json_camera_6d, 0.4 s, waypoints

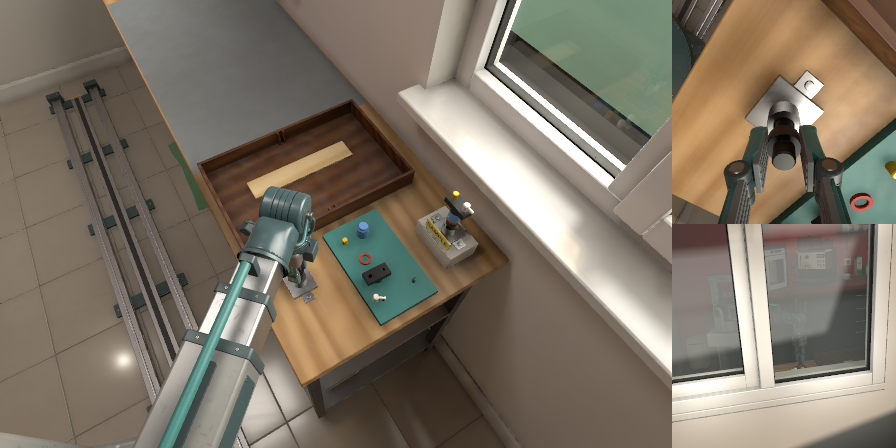R -81 97 896, 1 52 85, 31 -81 50, 24. Base. Camera 1659, -1 -53 -85
{"arm": {"position": [-0.081, 0.097, 0.896], "rotation": [-0.949, -0.264, 0.170, 0.314, -0.810, 0.495], "gripper": 0.024}, "base": [0.000, 0.000, 0.000]}

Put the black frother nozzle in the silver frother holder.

{"arm": {"position": [-0.080, 0.103, 0.906], "rotation": [-0.949, -0.264, 0.169, 0.314, -0.806, 0.501], "gripper": 0.000}, "base": [0.000, 0.000, 0.000]}
